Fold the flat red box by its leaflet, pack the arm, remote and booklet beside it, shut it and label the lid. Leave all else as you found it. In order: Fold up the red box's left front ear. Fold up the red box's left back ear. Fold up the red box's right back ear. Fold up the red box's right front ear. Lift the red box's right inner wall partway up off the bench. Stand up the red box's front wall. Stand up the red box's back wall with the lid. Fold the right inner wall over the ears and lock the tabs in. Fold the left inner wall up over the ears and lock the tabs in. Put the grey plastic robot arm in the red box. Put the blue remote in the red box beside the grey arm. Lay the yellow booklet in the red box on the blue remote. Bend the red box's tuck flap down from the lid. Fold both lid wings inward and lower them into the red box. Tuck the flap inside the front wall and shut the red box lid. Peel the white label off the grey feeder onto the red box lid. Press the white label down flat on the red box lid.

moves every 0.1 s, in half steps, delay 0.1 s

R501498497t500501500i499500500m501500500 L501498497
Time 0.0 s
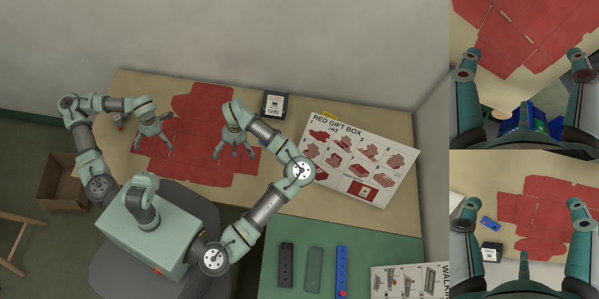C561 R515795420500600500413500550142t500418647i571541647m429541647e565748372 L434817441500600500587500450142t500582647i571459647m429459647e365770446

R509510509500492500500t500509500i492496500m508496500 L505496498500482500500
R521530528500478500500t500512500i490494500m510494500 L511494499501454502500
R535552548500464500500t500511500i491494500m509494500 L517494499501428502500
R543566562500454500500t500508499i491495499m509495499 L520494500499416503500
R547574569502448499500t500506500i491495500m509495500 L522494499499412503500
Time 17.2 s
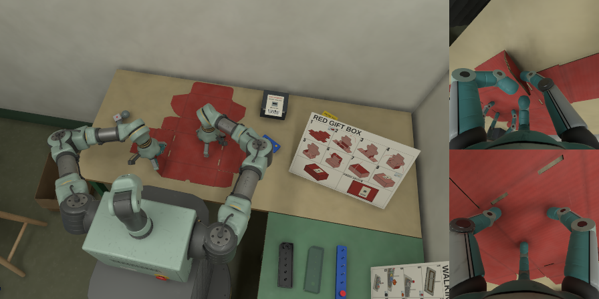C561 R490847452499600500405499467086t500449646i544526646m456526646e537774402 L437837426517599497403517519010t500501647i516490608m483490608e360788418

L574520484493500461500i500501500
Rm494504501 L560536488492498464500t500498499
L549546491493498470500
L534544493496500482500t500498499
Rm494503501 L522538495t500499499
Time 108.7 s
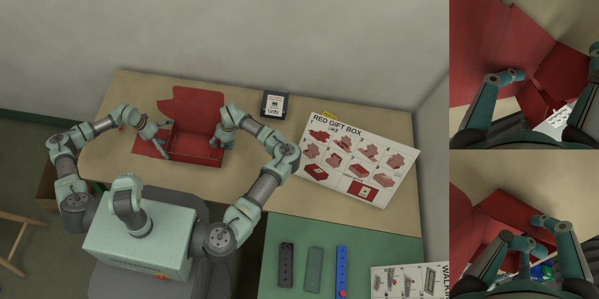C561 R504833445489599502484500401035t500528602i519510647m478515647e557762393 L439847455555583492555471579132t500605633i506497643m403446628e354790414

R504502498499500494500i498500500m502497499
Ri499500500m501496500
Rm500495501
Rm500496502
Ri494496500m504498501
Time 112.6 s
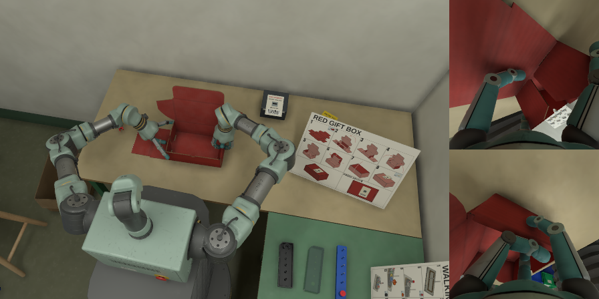C561 R505836446495600501483500401024t500531599i513506648m487509648e554762395 L439848455555583492554472579132t500605633i506498643m403446628e354790415

R498532495499500494500t500496506m507496496
R498530495t500493508m507495496
R498524495t500492511m507494496
R499516494t500493512m507494496
R500508496499498498500t500494510m507495496
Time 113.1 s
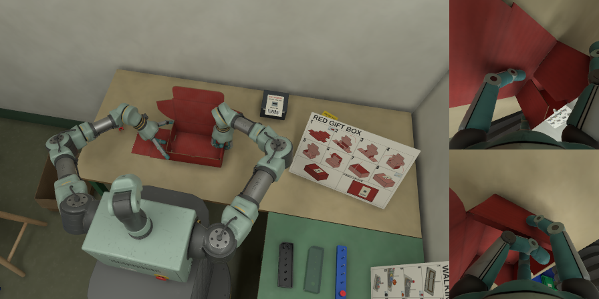C561 R504837446498600500483500401018t500529596i514504648m493504645e553762396 L439848455555583492554471579132t500605633i506498643m403446628e354790415

R501502497501498497500t500494508m508495495
R499500498
Rt500501503
R500502500500500500500m509496495
Rt500504503
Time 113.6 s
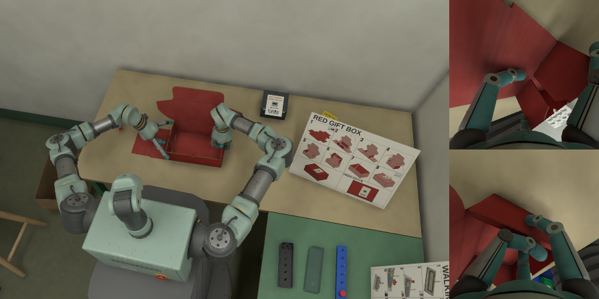C561 R505836445500600501484501401017t500527598i514504648m493502645e552761396 L439848455555583492554471579132t500604633i506498643m403446628e354790414

hold
Rt500499500i488497494
Rt500495503i486497494m506500499
Rt500494504m509501497
Rt500494504i486498494m512502496
Rt500494504m515502494
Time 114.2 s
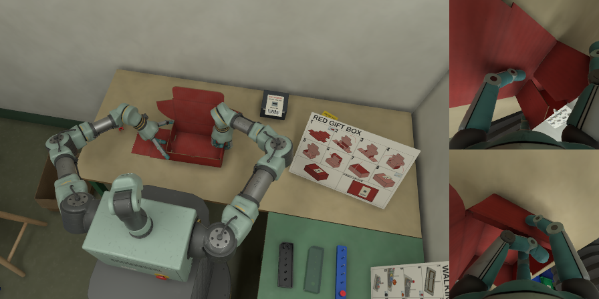C561 R504836445500600500484500401016t500527597i514503648m493502646e552761396 L439848455555583492554471579132t500604633i506498643m403446628e354790414

Rt500494503m517502493
Rt500497503m517502491
hold
hold
hold
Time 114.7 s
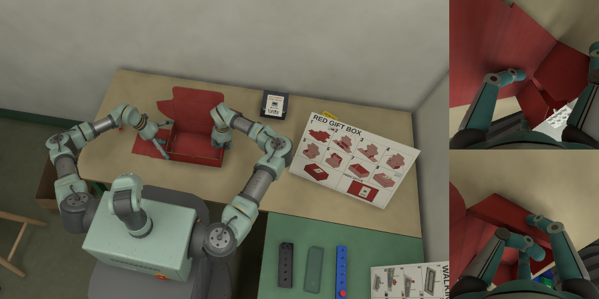C561 R504836446500600501484500401013t500522597i515504649m495503645e552761396 L439848455555583492554471579132t500604633i506498643m403446628e354790414

hold
Rt500506500m502498498
Rt500508498m503497497
Rt500509496m504495496
Rt500505498m508496496
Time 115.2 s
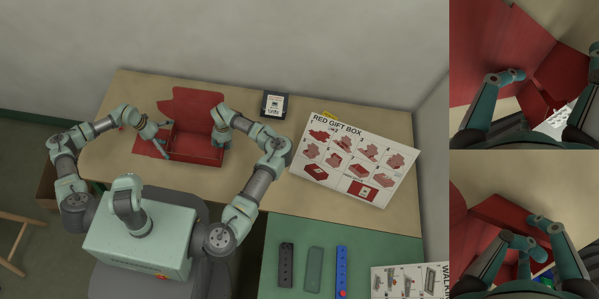C561 R504836446500600500484500401017t500527595i514504649m493503645e552761396 L439848455555583492554471579132t500604633i506498643m403446628e354790414

Rt500500502m511497494
R499502498499500498500t500497506m512499495
R499502498498500492500
R500502500498500486500
R500508500498502486500t500498505m504502499
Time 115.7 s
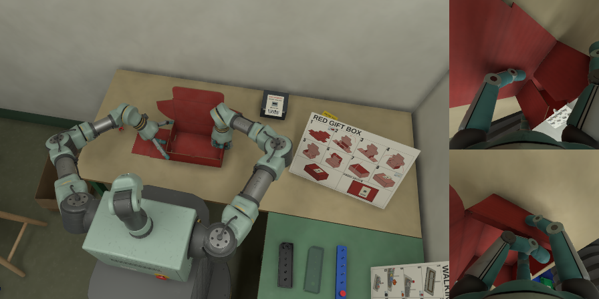C561 R505836445502600500484500401017t500529597i514503648m493501644e551760397 L439848455555583492554471579132t500604633i506498643m403446628e354790414

R500514500498502490500t500496506m507503499
R500520500t500494504m509503498
R502524499m512503496
R502526499t500494504m514503495
R504528498t500494504m515503494
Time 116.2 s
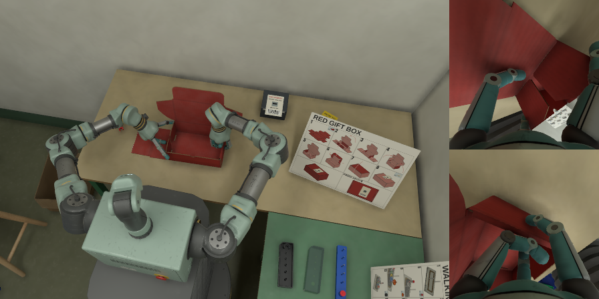C561 R504837445508600499483500401015t500526594i515503648m495502645e548759399 L439848455555583492554471579132t500604633i506498643m403446628e354790414

hold
hold
R507520497500500500500
hold
hold
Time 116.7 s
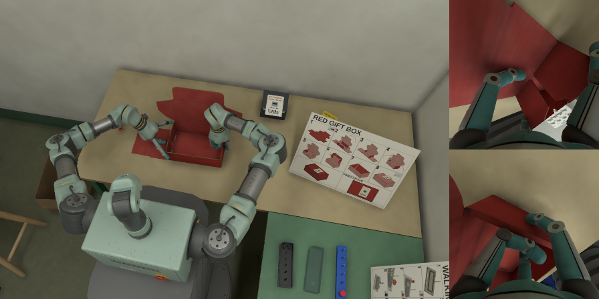C561 R504838446509600499484501401013t500522594i517503649m498503644e547760399 L439848455555583492554471579132t500604633i506499643m403446628e354790415

R508520498
R507522497
R509526496
R509530496
R509532496
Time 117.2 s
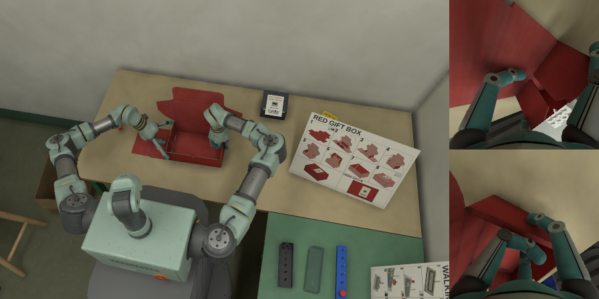C561 R503838446509600500484501401013t500522593i518504649m498504644e547760399 L439848455555583492554471579132t500604633i506498643m403446628e354790415

hold
hold
R509508496500500504500t500509500m496496500
R511500495t500509502m494495501
R511496495499500507500t500509501m492493500
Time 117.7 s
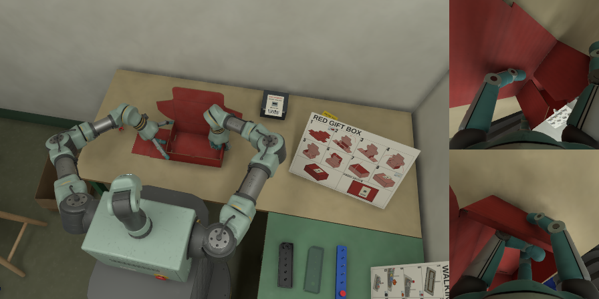C561 R503840446509600500484501401014t500523597i518503649m498504644e547761399 L439848455555583492554471579132t500604633i506498643m403446628e354790415

R506492495500502509500t500508500 Li511490505m499496498
R505492496502502508500t500506499m501501500 Li511487506m499494497
Rt500503496m504504500 Li509485506m499493496
Li509485506m501496499
Lm501501501
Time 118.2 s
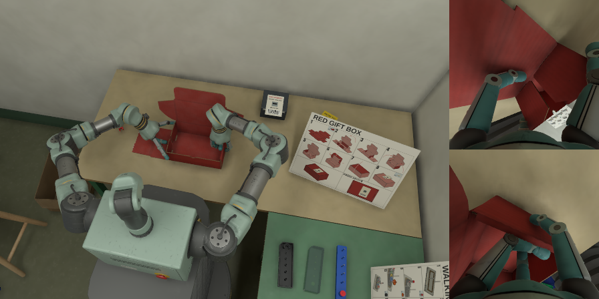C561 R504839446507600498484499401023t500532601i518509650m493500644e549761399 L440848456555583492555471578132t500601636i503497642m401439624e355790415

Rt500493505m504502500 Li510487506m500503501
Rm506504499 Li511488506m499504501
Rt500493505m508505499 Li512489506m500505502
Rt500493504i507506500m494504500 Li512491506m500506502
Ri503508499m492500500 Li513492506m501506503
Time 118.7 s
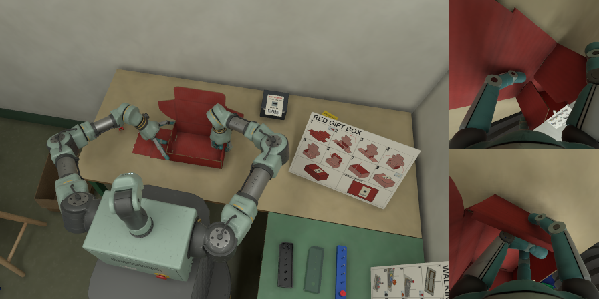C561 R504839445506600499484500401018t500527603i519506650m497504645e549761398 L440848456555583492555471578130t500601636i503497642m402443626e355790415

Rt500496501i502511499m490496500 Li514493506
Rt500501494i503511499m490496499 Lm499502500
Rt500505489i506510500m491497499 Lm498499499
Rt500506486i512508501m495504499 Li513492507m498497497
Rt500506486i514503502m498510499
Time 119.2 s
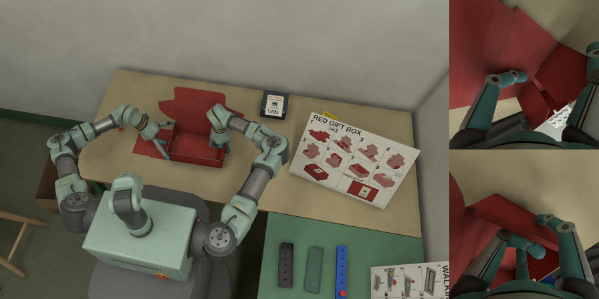C561 R504839446505600500484500401031t500524599i524519649m484500644e549761398 L440848455555583492555471578129t500602635i503499641m402445627e355790415

Rt500503490i508498501m500513499 Li513492507m502500502
Rt500499498m499513499 Lm504501503
Rt500498509i499497500m496514501
Rt500498513m491511503 Lm501501501
Rt500498514m486506503 Li514493506m501503502
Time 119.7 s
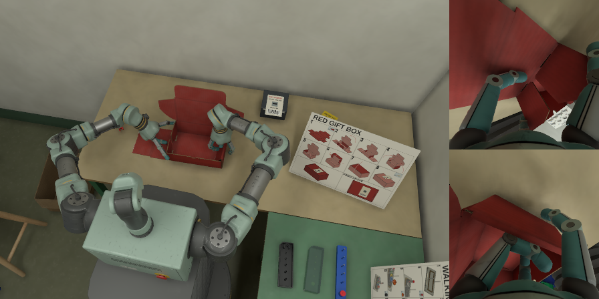C561 R505839445505600499484500401047t500528588i536520651m480516643e550761398 L440848455555583492555472579129t500602635i502498642m404443627e354790415

Rt500496517m481499502 Lm499503500
Rt500494519m482498501
Rt500493518m493498500
R506502499t500494514m501499500 Li512492505m496499497
R508494498500500504500t500498507m505499500 Li512490507
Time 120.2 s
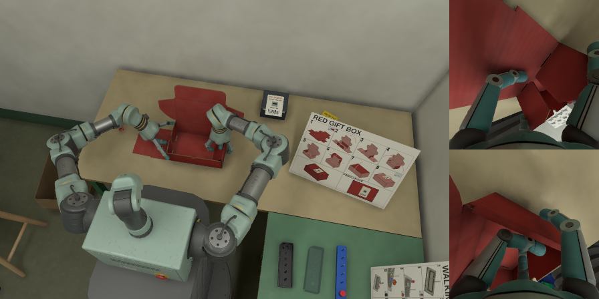C561 R504838445505600499484500401058t500526608i535519651m458519646e550761398 L440848455555583492555472579128t500603634i503500642m405445629e355790415

R509484500502500508500t500503497 Li512490507m496499497
R509476500502500510500t500507487 Lm497499497
R508472498502500508500 Li512491507m500501500
R503478497m501500499 Li513492507m500501500
Rm502500499
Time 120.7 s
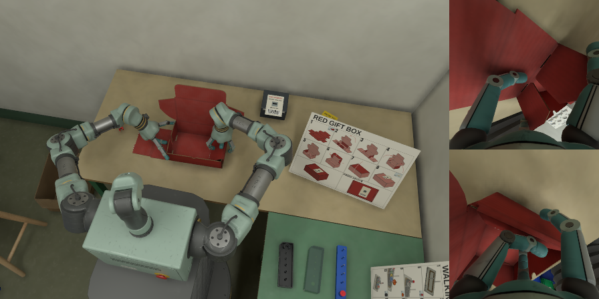C561 R505835445501600500484500401058t500531601i535519651m463518646e553759396 L440848456555583492555471579130t500602635i502498642m400442625e354790415

Rm501500500
hold
hold
R505500498
R506500495
R506500495
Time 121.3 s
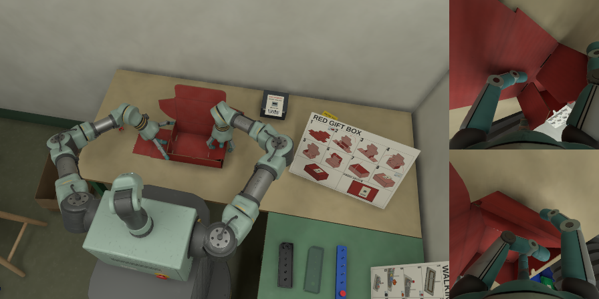C561 R505834445500600500484500401058t500531600i535519651m463518646e553759396 L440848455555583492555472579130t500602635i502499642m401443625e355790415

Rm501501499
Rm502501499
Rm503502499
Rm503501500
Rm503501500
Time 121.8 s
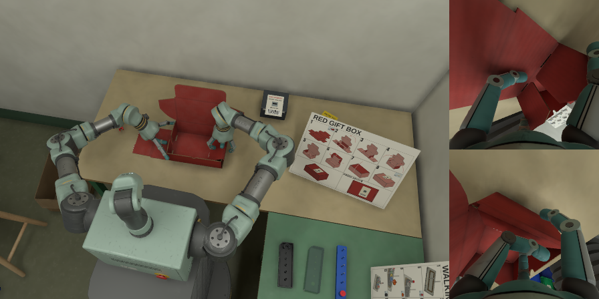C561 R505834445500600500484500401058t500531600i535519651m464519645e553759396 L440848455555583492555472579130t500602635i502499642m401443626e354790415

Rm503500501
Rm502499501
Rm501498501
R503500497m500497500
Rm499497500
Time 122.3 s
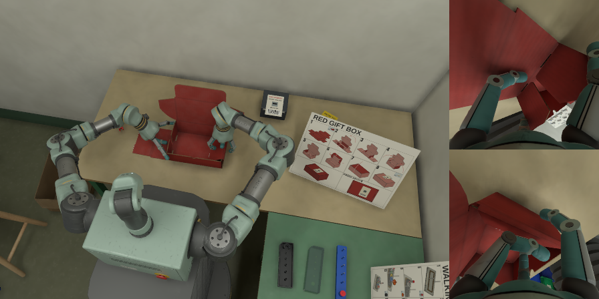C561 R505834445500600500484500401058t500531600i535519651m465519646e553759396 L440848455555583492555472579130t500602635i502499642m401443626e355790415

Rm499497499
Rm499499499
Rm500501498
Rm501503498
Ri487494497m503504501
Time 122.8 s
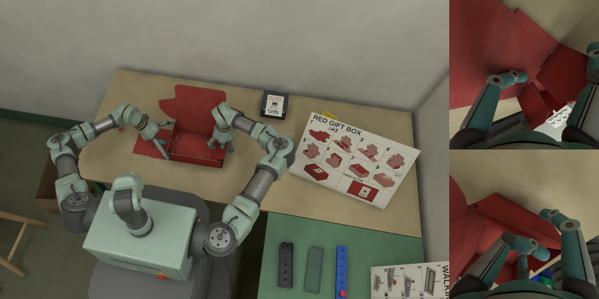C561 R506834445500600500484500401058t500531600i535519651m463517645e554759396 L440848455555583492555472579130t500602635i502499642m401443626e355790415

Rm508501503
Ri488494497m509502503
Ri494497498m509503502
Rm509502502
Ri498499499m508499502
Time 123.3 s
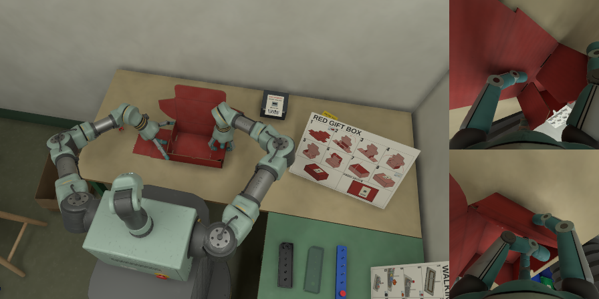C561 R506834445500600500484500401046t500531600i521512647m469521648e554759396 L440848455555583492555472579130t500602635i502499642m401443626e355790415

Rm507497501
hold
hold
Rm504498499
hold
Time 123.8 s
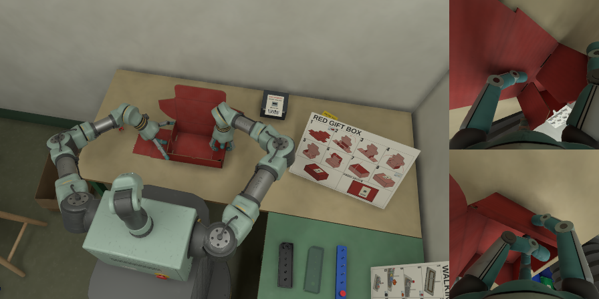C561 R506834445500600500484500401042t500531600i520511647m474520650e554759396 L440848455555583492555472579130t500602635i502499642m401443626e355790415

hold
hold
R504500498
R505502498
R505504498
R504502498
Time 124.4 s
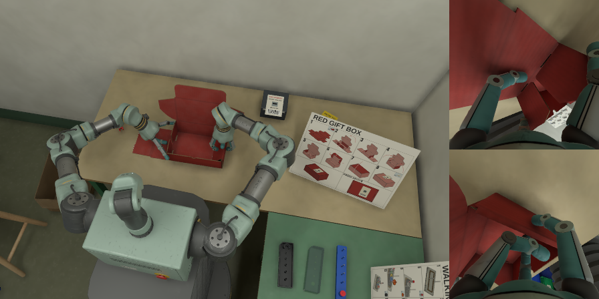C561 R506835445500600500484500401042t500531600i520511647m474520650e554759395 L440848455555583492555472579130t500602635i502499642m401443626e355790415

hold
hold
hold
Ri494497501m500497498
Rm507492500
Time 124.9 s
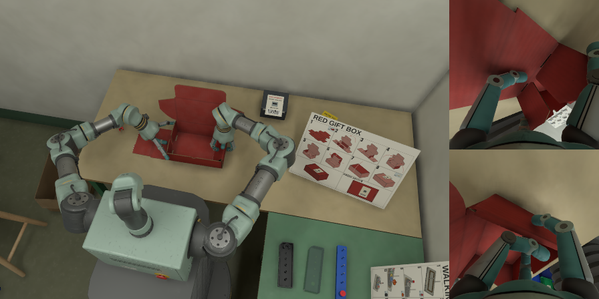C561 R506835445500600500484500401042t500531600i520511647m474520650e554760395 L440848455555583492555472579130t500602635i502499642m401443626e355790415

Ri493496500
Ri491495498m507494500
Ri490494497
hold
Rm504498499
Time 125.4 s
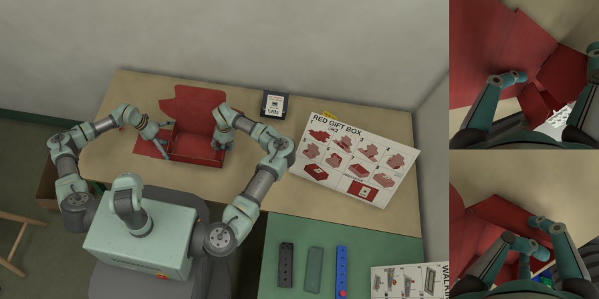C561 R506835444500600500484500401032t500531600i513507648m478513650e554760395 L440848455555583492555472579130t500602635i502499642m401443626e355790415

Ri493497497m505498499 Li510494504m497498496
Rm505499499 Li511494504m497499496
Li512494505
Li514493507
Lm497501497
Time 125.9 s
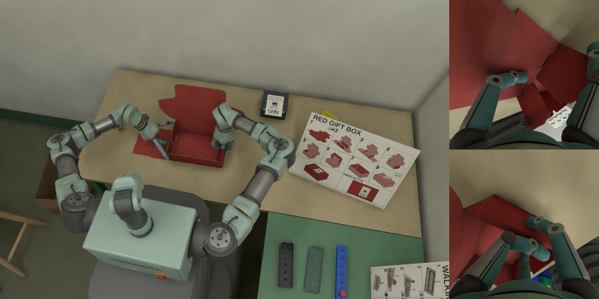C561 R506835444500600500484500401030t500531600i511506648m479512650e554760395 L440848455555583492555472579130t500603634i501499641m401442625e354790415

Lm496501497
hold
Ri488494494m511494497
Rm512493496
hold
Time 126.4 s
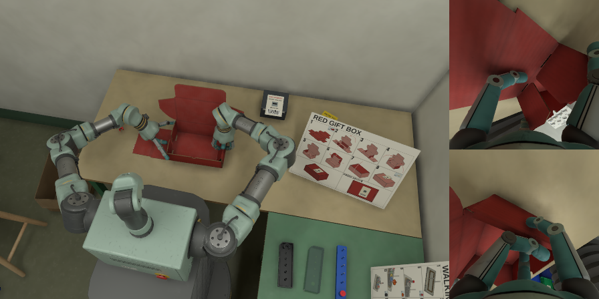C561 R507835444500600500484500401027t500531600i511505647m482510650e554760395 L440848456555583492555472579132t500603634i501499642m398442622e354790414

Rm505498498 Li512494505m502499502
Ri489496494m503500499 Li513493506m503498502
Rm503501499 Lm504498502
Li514493507m503500503
Li514494507m502502502
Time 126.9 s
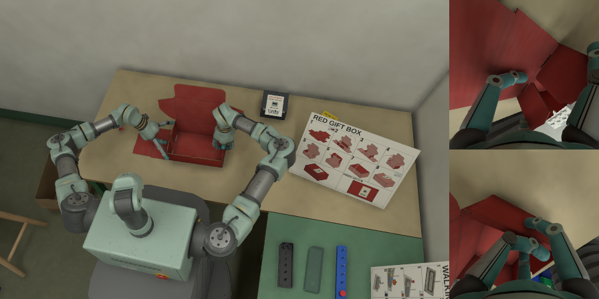C561 R507835444500600500484500401023t500531600i509504647m485509649e554760395 L440848456555583492554472579130t500603634i501499642m402441625e354790414

Lm501503502
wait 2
Ri490497495m512493495 Li511494504m499502500
Ri486496493 Li512493505
Ri485496492 Li513493506m498503500
Ri485497492 Lm498503500
Ri484499492
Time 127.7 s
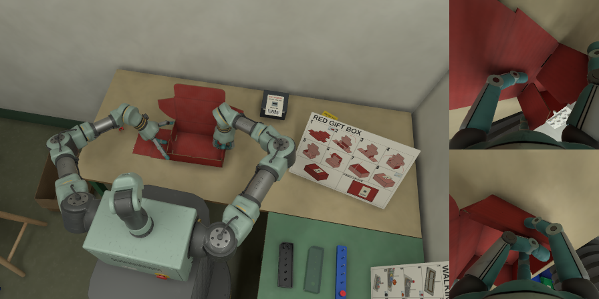C561 R507835444500600500484500401020t500531600i509503646m488506648e554760395 L440848456555583492554472579129t500603634i501499641m402443626e354790414

Ri483500492 Lm500503502
hold
Ri494498497
Ri490497495
Ri487496493
Ri485498492
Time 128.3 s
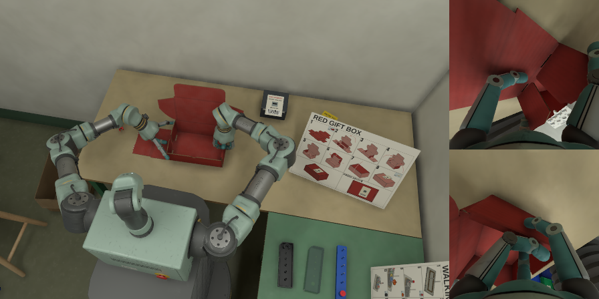C561 R507835444500600500484500401020t500531600i509503646m488505648e554760395 L440848456555583492554472579130t500603634i501499641m401444626e354790414

Ri484500492
Ri483501492
hold
L502506495
L504500494
L510496493
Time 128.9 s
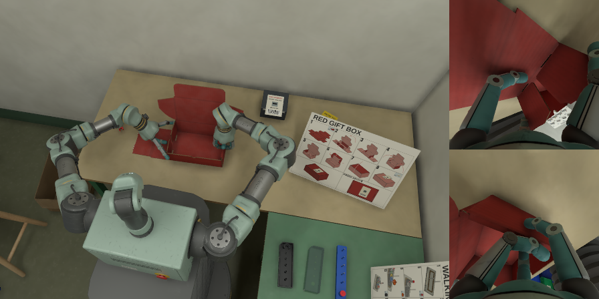C561 R507835444500600500484500401019t500531600i508504646m488505648e554760395 L440848456555583492554472579130t500603634i501499641m401444626e354790414

L516496493500500500500
L521502493
R497496497501500502500 L519512494m498499498
L516516493500500500500i512493505m498500498
Li513493506m497502498
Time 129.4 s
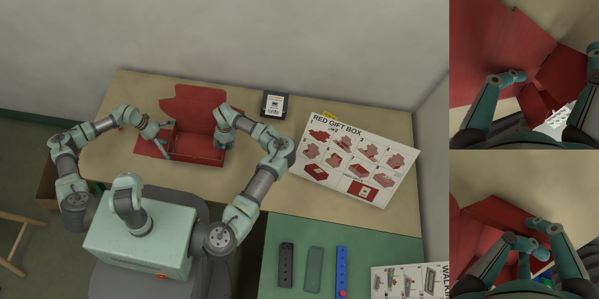C561 R507835445501600500483500401020t500531600i510504647m489505648e554760395 L441848456555583492554472580131t500602635i503498643m402442626e355790415

Li514494506m496504498
Lm494506498
Li515495506
hold
Li512494505m503502504
